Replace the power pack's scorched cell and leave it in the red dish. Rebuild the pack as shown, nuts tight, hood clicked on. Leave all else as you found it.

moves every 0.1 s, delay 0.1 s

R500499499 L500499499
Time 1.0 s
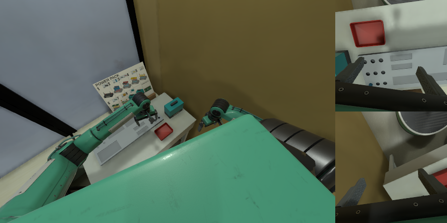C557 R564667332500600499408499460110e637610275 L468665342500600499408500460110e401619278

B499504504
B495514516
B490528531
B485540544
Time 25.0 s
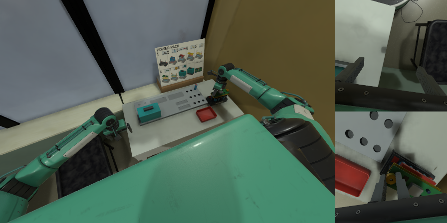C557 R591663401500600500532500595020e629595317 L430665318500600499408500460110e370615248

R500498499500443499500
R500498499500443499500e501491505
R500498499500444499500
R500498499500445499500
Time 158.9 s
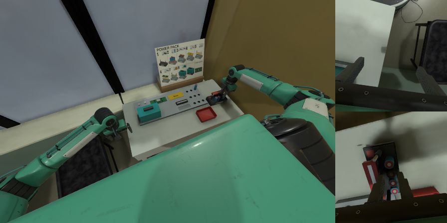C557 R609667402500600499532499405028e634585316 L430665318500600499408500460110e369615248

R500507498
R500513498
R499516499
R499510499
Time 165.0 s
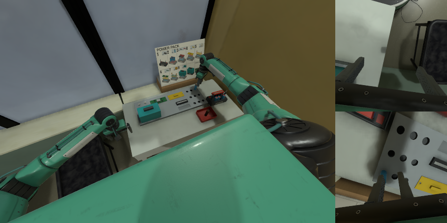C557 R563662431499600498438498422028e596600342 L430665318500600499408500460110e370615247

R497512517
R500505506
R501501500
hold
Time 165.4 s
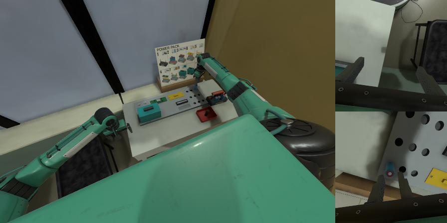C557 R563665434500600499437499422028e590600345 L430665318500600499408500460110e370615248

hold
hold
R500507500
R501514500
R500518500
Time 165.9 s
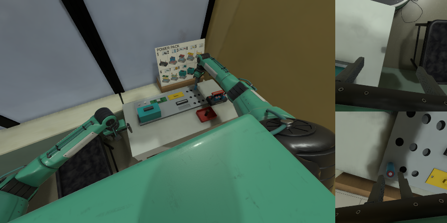C557 R563667434500600500437500422028e589601345 L430665318500600499408500460110e370615248

R500517499
R500509498
R500502498
R499498499500500500500
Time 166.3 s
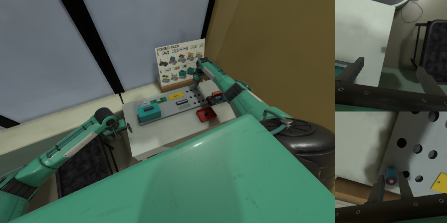C557 R563673434500600500437500422028e587602345 L430665318500600499408500460110e370615248

hold
hold
R500499498500500500472
hold
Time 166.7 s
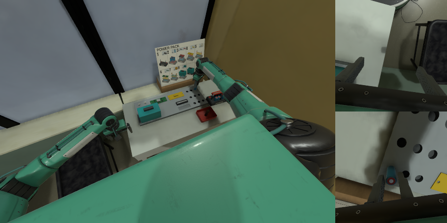C557 R563673434500600499437499422027e587602345 L430665318500600499408500460110e370615248

hold
hold
R500497499
R500488499
R500478498
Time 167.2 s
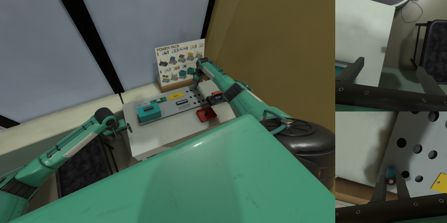C557 R563673434500600499437499422020e587602345 L430665318500600499408500460110e370615248

R506471494500497500500
R514468489500492500500e525489495
R527469480500483500500
R539471472500476500500
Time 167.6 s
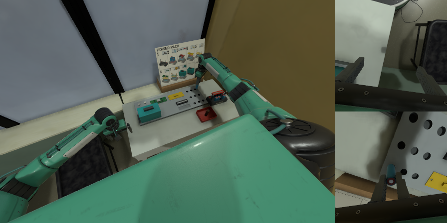C557 R569659430501600500448500415020e600598342 L430665318500600499408500460110e370615248

R546474467500472500500
R548478466500470500500
R549482465499470500500
R549486464499470500500
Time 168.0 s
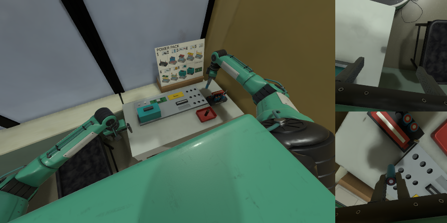C557 R587651418501600500483500401020e622590329 L430665318500600499408500460110e369615248

R547491465499470500500
R544498468500472500500
R532506477500479501500
R519511486500488500500
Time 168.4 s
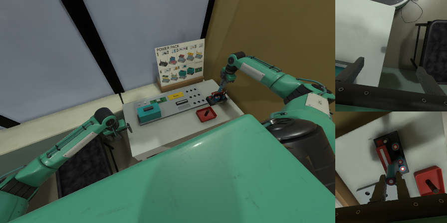C557 R606649405500600500524500403020e637577317 L430665318500600499408500460110e369615248

R508508493499495500500
hold
hold
hold
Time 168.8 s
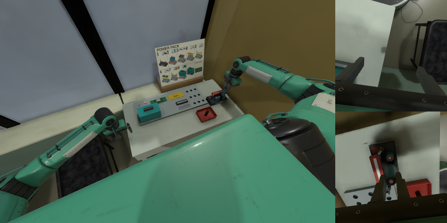C557 R609653402500600499532499405020e638576316 L430665318500600499408500460110e369615248

hold
hold
R500508499
R500517498
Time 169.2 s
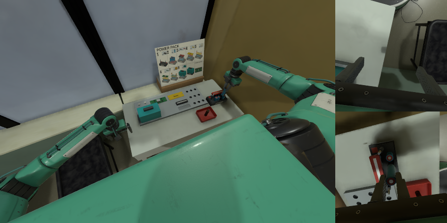C557 R609653402500600499531499405020e637577316 L430665318500600499408500460110e369615248

R500524498
R500525499501500499500
R499520499
R499511499
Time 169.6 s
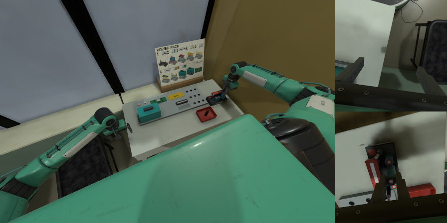C557 R609664402500600499531499405020e635582316 L430665318500600499408500460110e369615248

R500504498
hold
hold
hold
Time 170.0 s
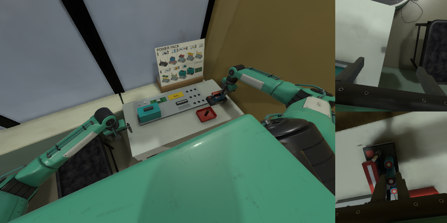C557 R609666402500600499531499405020e635583316 L430665318500600499408500460110e369615248

R500506499
R500514499
R500517499
R500514499
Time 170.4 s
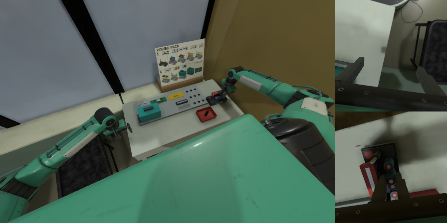C557 R609671402500600499531499405020e634586317 L430665318500600499408500460110e369615248

R500508499
hold
hold
R500499499500500500510
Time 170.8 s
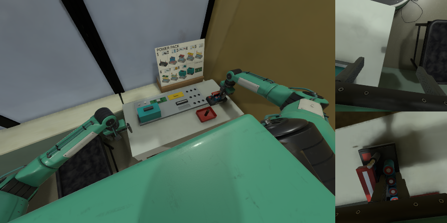C557 R609673402500600499531499405020e633587317 L430665318500600499408500460110e370615248

R500499499500500500508
hold
hold
R499492499
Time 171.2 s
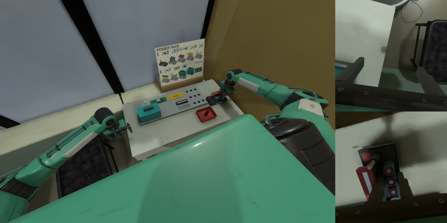C557 R609674402500600499531499405028e633587317 L430665318500600499408500460110e369615248

R500482499
R499470499
R498462498500501500500
R488464497500507500500
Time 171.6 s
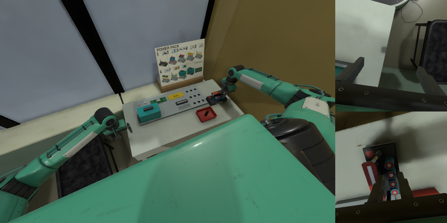C557 R609663402500600500531499405028e636582316 L430665318500600499408500460110e369615248

R470474496500516500500
R453487496500525500500e491509508
R443497495500531501500
R439504495500534500500
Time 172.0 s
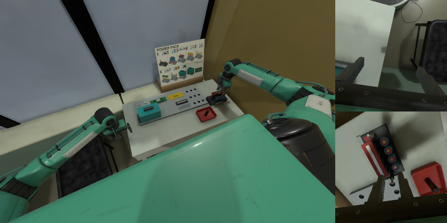C557 R591656401500600500498500400028e633584319 L430665318500600499408500460110e370615248

R437509494500535500500
R437512494500534500500
R438514493500534500500
R438515494500534500500
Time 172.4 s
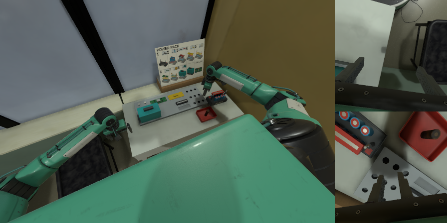C557 R561662399501600499443500418028e621598325 L430665318500600499408500460110e370615248

R439517494500534501500
R441519495501533501500
R445522494501531500500
R454521495500525500500
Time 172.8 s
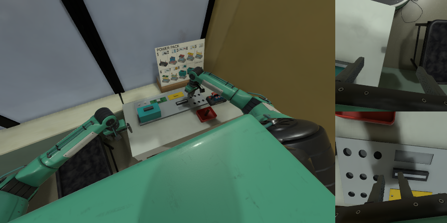C557 R539670397500600500414500448028e604612329 L430665318500600499408500460110e370615248

R468518496500518500500
R483512498500510500500
R494505498
R499500499
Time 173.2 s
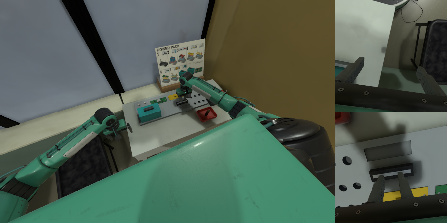C557 R530676396500600499407500464028e595617330 L430665318500600499408500460110e370615248

R500499499501500500500
hold
hold
R501500499500500500540
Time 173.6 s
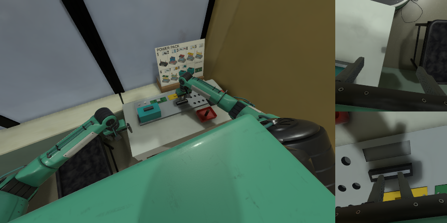C557 R530676396500600500407500464028e595617330 L430665318500600499408500460110e370615248

R501502500500500500540
R500503500500500500540
R499503499500500500540
R500503499500500500534
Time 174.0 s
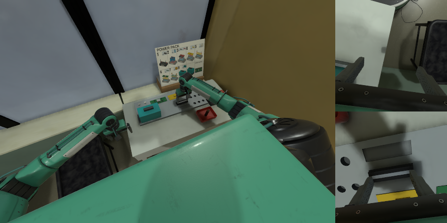C557 R530678396500600499407500464108e595618330 L430665318500600499408500460110e370615248

R500503499
R500502499
R500503499
R501507499
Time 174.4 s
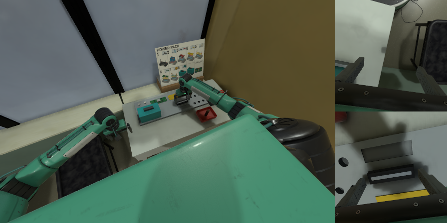C557 R530680397500600499407500464110e595618330 L430665318500600499408500460110e370615248

R500510499
R500507499
hold
hold
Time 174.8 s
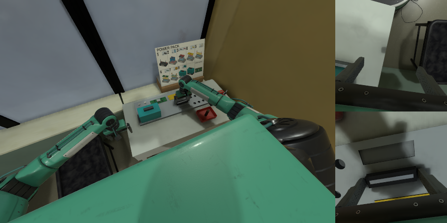C557 R530682397500600499407500464110e594619329 L430665318500600499408500460110e370615248

hold
R500499499500500500460
R500499499500500500460
R500499499500500500460
R500499499500500500490
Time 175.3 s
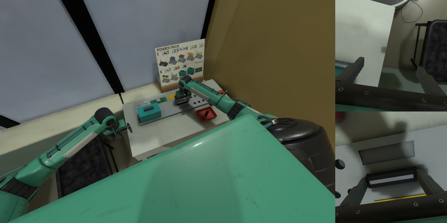C557 R530682397500600499407500464100e594619329 L430665318500600499408500460110e370615248

R500494499501500500490
R501484499501500500490
R510473500
R526466501
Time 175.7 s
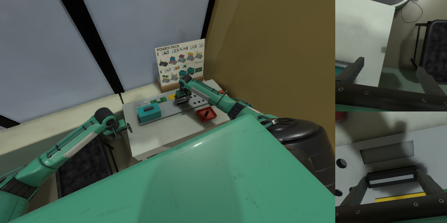C557 R531678396500600500407500464100e597617329 L430665318500600499408500460110e370615248

R541465502499501500500
R551467502
R556469503500501500500e539472492
R559471503500501500500
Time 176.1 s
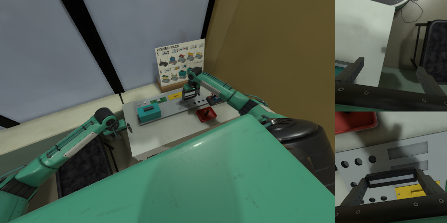C557 R549664398500600500406500465100e612607326 L430665318500600499408500460110e370615248

R561475503500501500500
R561479503500501500500
R562482503
R563486503500501500500
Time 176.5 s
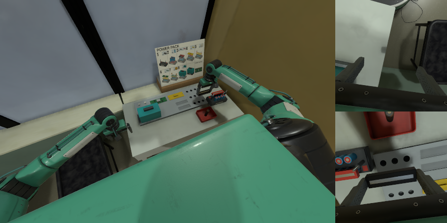C557 R576655400500600500406500466100e628594320 L430665318500600499408500460110e370615248

R562494503500502499500
R559504503
R546513503
R527520501
